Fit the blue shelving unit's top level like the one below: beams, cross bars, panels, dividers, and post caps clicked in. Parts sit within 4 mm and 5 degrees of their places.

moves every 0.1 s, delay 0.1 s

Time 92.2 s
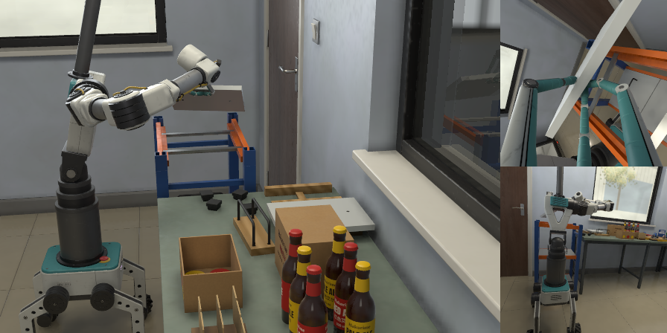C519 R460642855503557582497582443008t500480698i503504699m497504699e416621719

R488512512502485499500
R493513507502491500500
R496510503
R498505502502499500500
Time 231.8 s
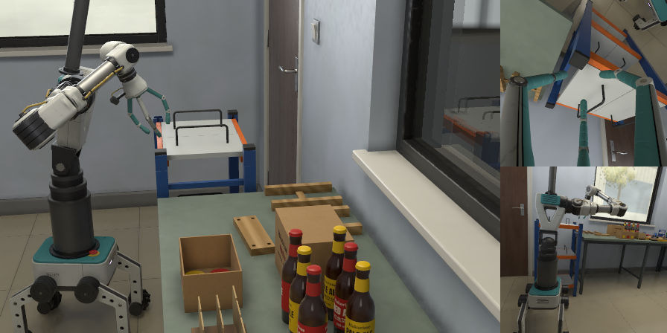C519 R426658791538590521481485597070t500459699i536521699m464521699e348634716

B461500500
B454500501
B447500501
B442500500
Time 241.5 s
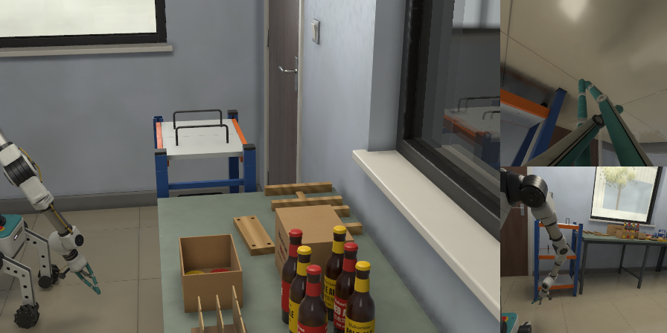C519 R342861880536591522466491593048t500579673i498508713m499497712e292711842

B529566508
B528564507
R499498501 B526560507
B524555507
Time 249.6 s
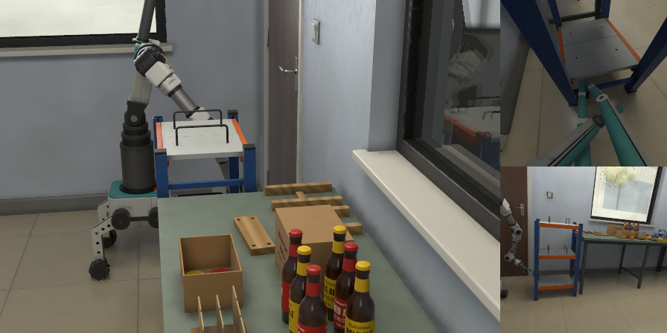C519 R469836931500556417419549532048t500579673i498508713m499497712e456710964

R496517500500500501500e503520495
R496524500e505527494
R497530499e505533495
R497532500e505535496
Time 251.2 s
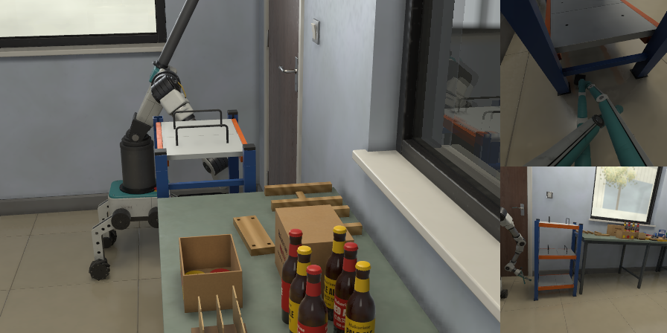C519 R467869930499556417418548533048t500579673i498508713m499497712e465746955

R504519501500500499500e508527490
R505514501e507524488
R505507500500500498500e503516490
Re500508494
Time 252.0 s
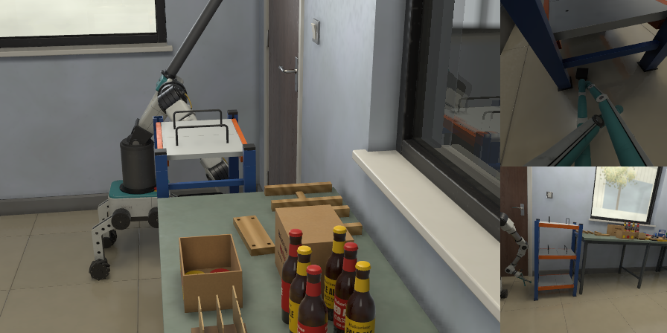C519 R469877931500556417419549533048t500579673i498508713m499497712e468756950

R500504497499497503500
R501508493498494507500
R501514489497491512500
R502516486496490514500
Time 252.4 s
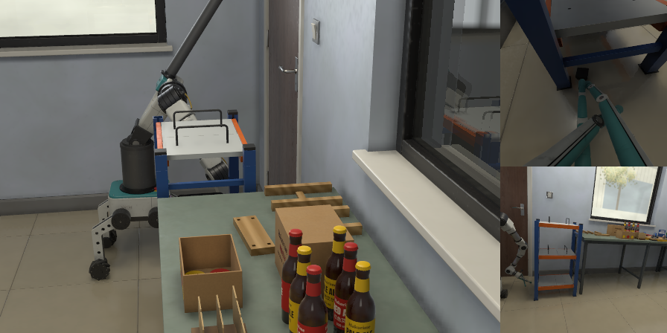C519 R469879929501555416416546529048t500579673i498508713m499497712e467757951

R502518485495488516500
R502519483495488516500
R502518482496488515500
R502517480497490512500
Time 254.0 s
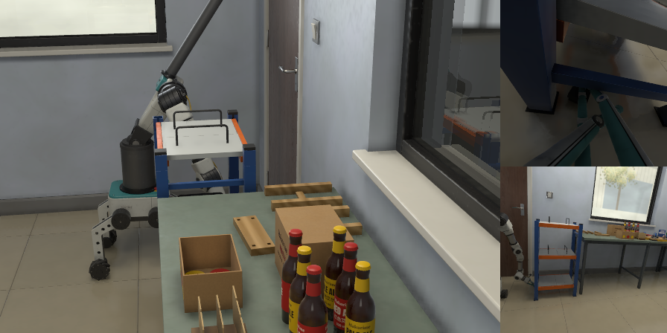C519 R470893902504549413403522507048t500579673i499508713m500496712e456768964

R500500499i497497499
R500500500i496496499m500504500
R500500504
R500499508i495495499m498505501
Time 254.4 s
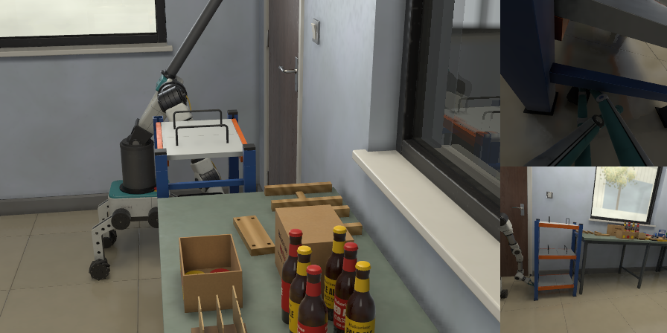C519 R470894902504548413403522507049t500579673i499508713m502496711e454769966

R500499513i494495498
R500499517i493495498m497506502
R500499521i492495498m495507502
R500499524i491495497m494508502
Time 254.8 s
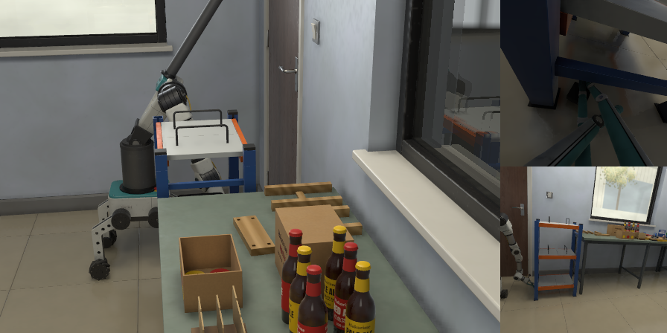C519 R470894905504548413403522507049t500579673i500507713m504495711e454770967

R500499526i490494497m493508502
R501499526i489494497m493509503
R501499524
R500499520i488493497m492510503
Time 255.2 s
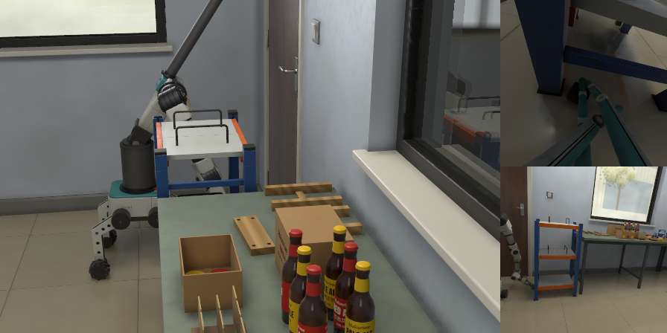C519 R471894913504548412403522507049t500579673i499508713m503496712e455770970

R500499514i488492496
Rm492510502
Rm492511502
Ri487491496m491512502
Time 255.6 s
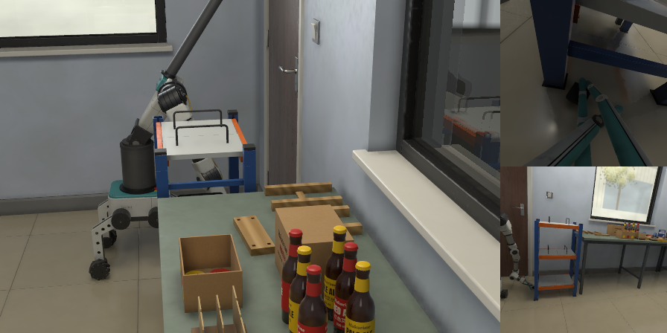C519 R471894917504548412403522507049t500579673i498508713m503496712e456770972

R499500502m490512503
Ri487490495m491512503
Ri486490495
Ri486489495m490513503
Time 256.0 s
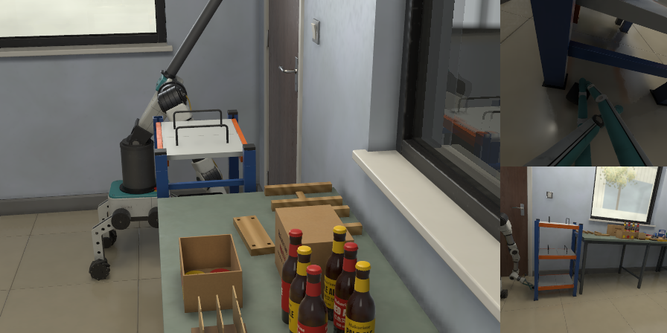C519 R471894917504548412403522507048t500579673i498508713m502496711e455770973

R499500504
R499500507i485489495
R499500513i485488495
R499500520
R499500527i484488494m491514504
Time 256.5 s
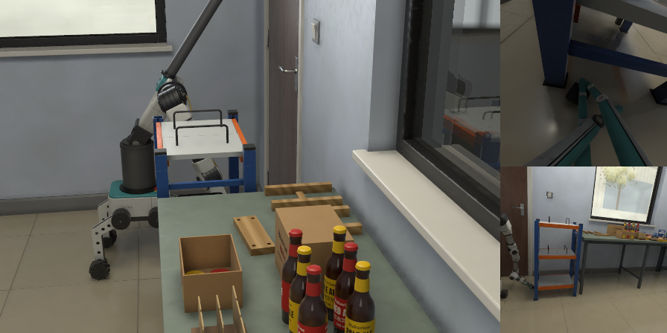C519 R471894918504548412403522507048t500579673i498507713m502496711e455770973

R499500531i484487494
R499499533m489516504
R499499533
R499499534m489517503
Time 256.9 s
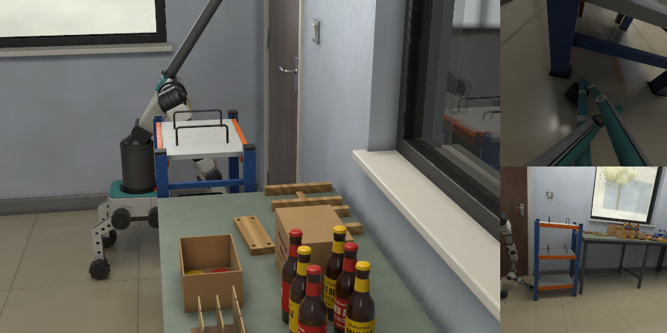C519 R471894926504548412403522507048t500579673i497507713m501496713e456770978

R499500533i485486494m489517503
R499500530i496494498m489518503
R499500525i499497499m488518503
R498499519i499497500
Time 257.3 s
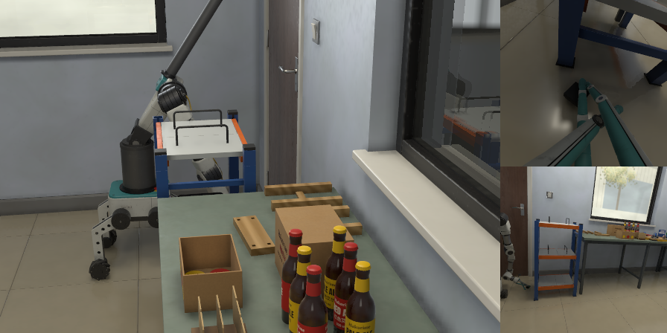C519 R471894936504548412403522507048t500579673i497508713m501497713e455771985

R498498512m482518503
R499495506
R500491501i498493499m483514502
R500484498i500493499m485512502
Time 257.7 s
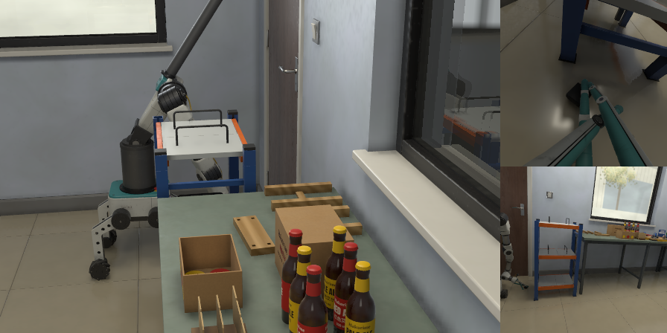C519 R471893941504548412403522507051t500579673i498513713m501502713e455771987

R500474498i499493499m491507501
R500468498i498493499m498500500
R499468500i498493499m503497499
R499475501i498494499m500499500
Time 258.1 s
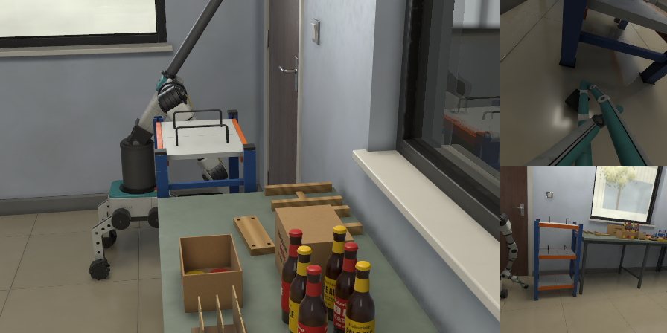C519 R471887941505549413403522507049t500579673i498511713m499500713e463766975

R499485501m498502500
Rm497503501
R500497500i499498500
Rm497503501
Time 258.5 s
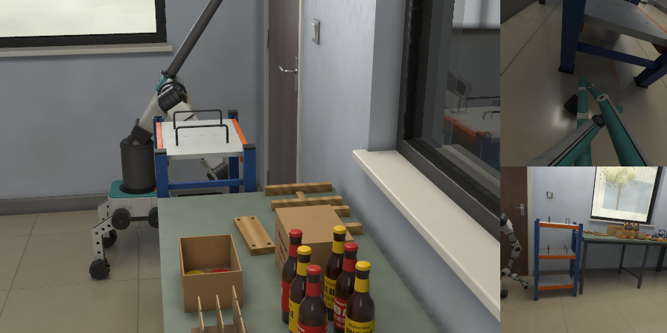C519 R471881941505549413403522507050t500579673i497507712m505495712e468763969

Rm498503500
Rm498503500
Rm498503500 B501503494
B503509484
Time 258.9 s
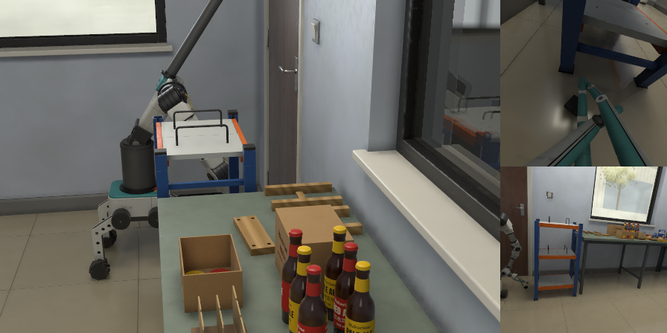C519 R471881941504549413403522507050t500579673i497508713m503495712e468763969

Rm498503501 B506516472
B509523461
B511529450
B513534440
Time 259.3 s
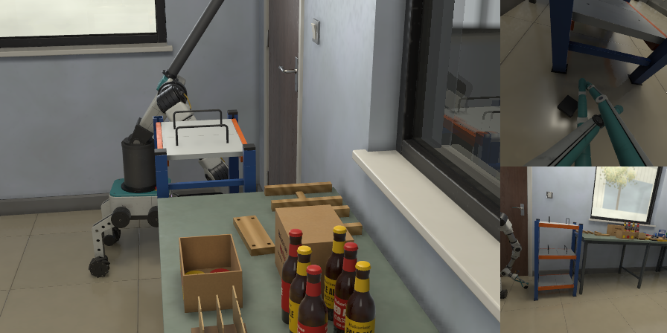C519 R466881939498549413403522514049t500579673i497508713m501496712e465763968

B515537432
B517540426
B519543421
B519545418
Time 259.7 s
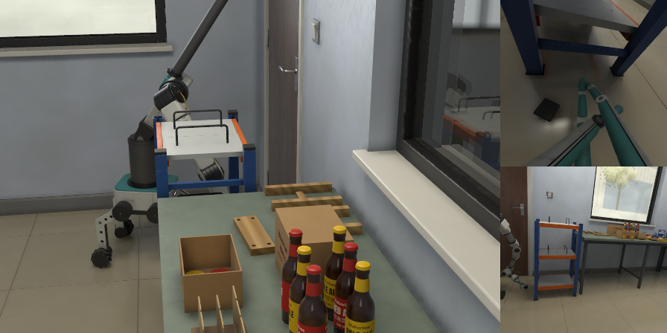C519 R453881938482549415408522532049t500579673i497508713m501496712e457763966

B520546417
B519545418
B519544420
B517542424
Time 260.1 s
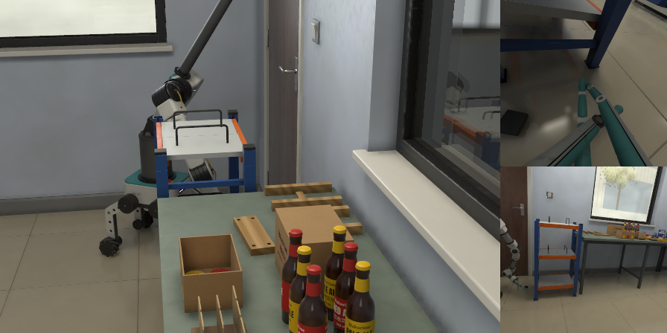C519 R436881939463549421418522553049t500579673i497508713m501496712e446763965

B516539430
B514535438
B512530447
B510524456
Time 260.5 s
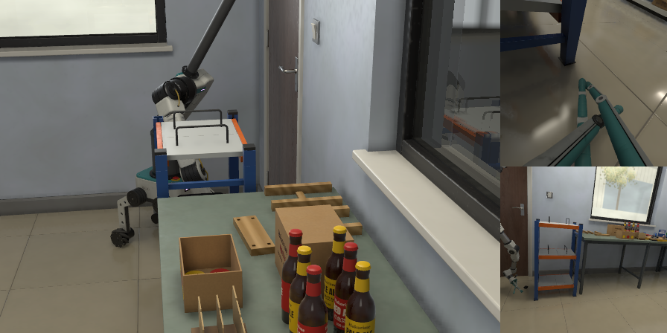C519 R422881943447549430430522568049t500579673i497508713m501496712e437763967

B507518467
B504511479
hold
hold
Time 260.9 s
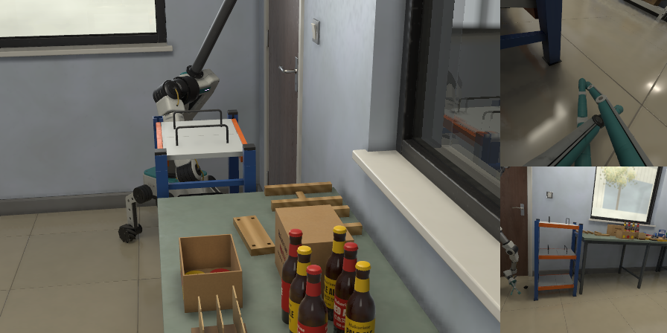C519 R415881946441549436437522575049t500579673i497508713m501496712e433763968

hold
R503498500500501498500 B500501499
R507497500501503496500
R514495498502506493500
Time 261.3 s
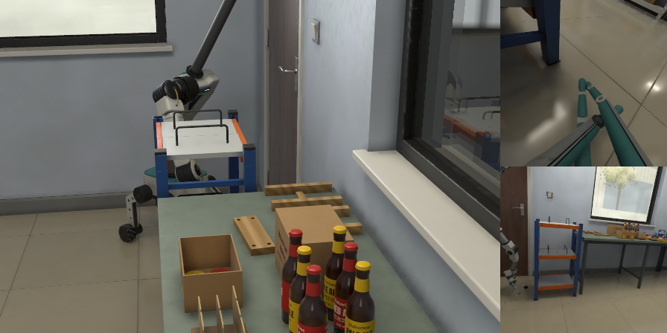C519 R415881946440549436438522575049t500579673i497508713m501496712e432763968

R519494498503509490500
R525494497505512487500
R530494497506514484500
R532493496506515483500
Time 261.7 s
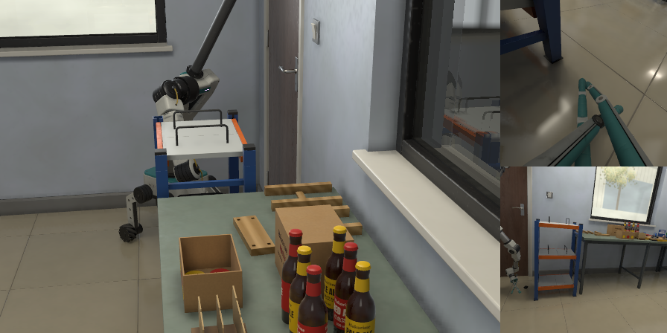C519 R420881946441557443447525581049t500579673i497508713m501496712e432759962

R533493496506515482500
R532493496506515482500
R532493496506515482500
R532493496506515482500
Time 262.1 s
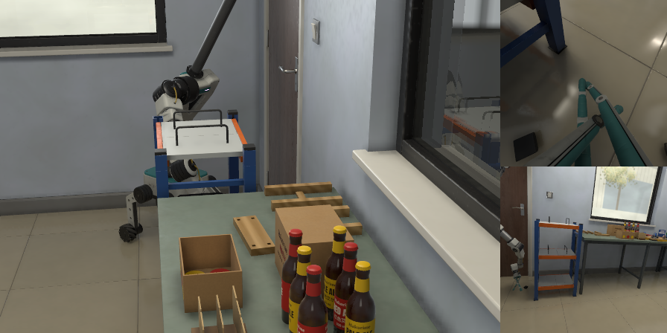C519 R431880946445572458468528590049t500579673i497508713m501496712e429752952

R532493496506515482500
R531493496506516482500
R531493496506516482500
R531493497506516481500
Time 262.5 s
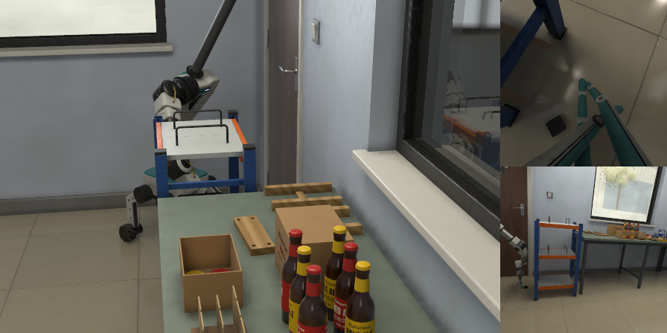C519 R443879945456585472490526596049t500579673i497508713m501496712e423746945

R531494497506515481500
R531494497506515481500
R531494496506515482500
R530494497506515482500
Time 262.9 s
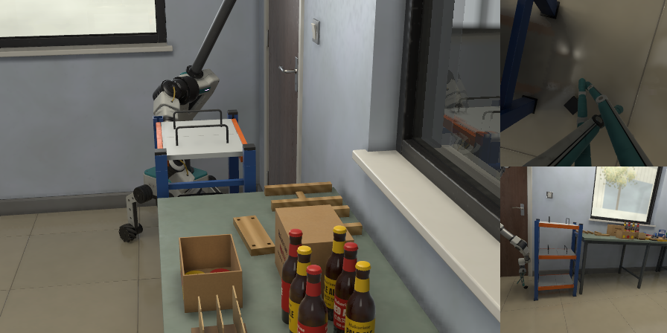C519 R454878945471595485513519597049t500579673i497508713m501496712e416743941

R530495497506515482500
R526496497506514483500
R523496498505512485500
R518496498504509489500
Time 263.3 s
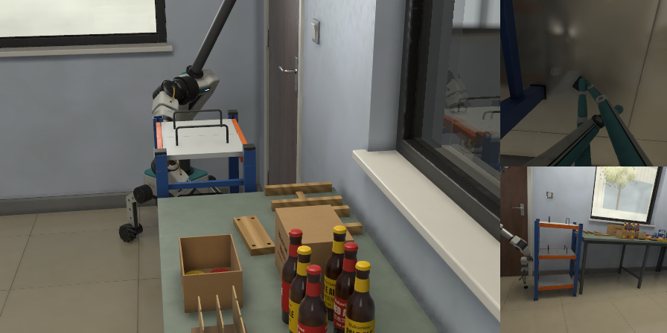C519 R466877945489599496532508594049t500579673i497508713m501496712e410741939

R513497500502506492500
R507498500
hold
hold
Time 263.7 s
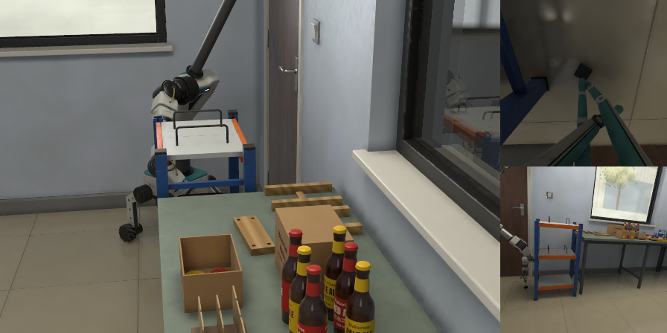C519 R472877944500600499541501591049t500579673i497508713m501496712e407741939

hold
R500498501500500500500t500499501m498503500
Rt500477518i513504502m486510503
Rt500432537i533513502m461526502
Rt500391535i571535493m435540495
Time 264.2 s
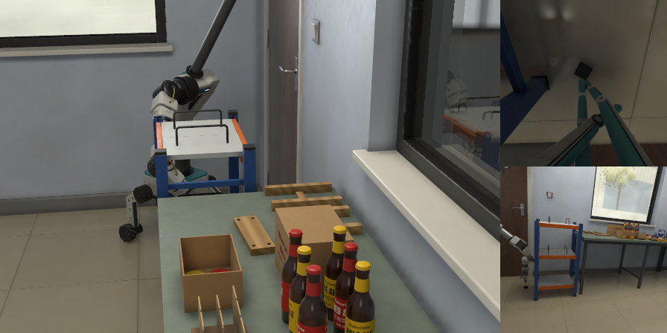C519 R472877944500600500541500591044t500572679i500509713m497498713e407741939

Rt500364507i564531488m442535489
Rt500402490m457526486
Rt500454487i521510490m478513490
Rt500486494i511506495
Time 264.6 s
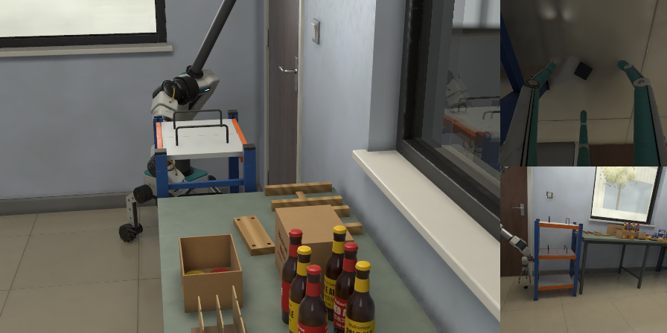C519 R472876944500600500541500591154t500418706i572543705m427542705e407741939

hold
R499499500t500500499i499499500m502499500
R499501500t500508499i493495500m507496500
R499503500t500511500i491494500m510494500
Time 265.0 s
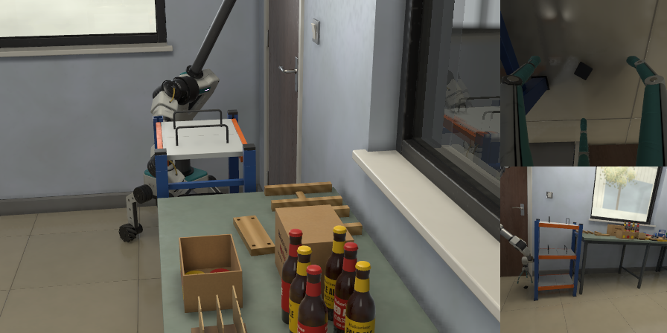C519 R472876944500600500541500591175t500405700i582548700m417548700e407741939

R499507501t500511499i491495499m509495499e507505504
R499511501t500511500i491495500m509495500
R499514501t500511500i490495500m510494500
R499516500t500512500i490494500m510494500
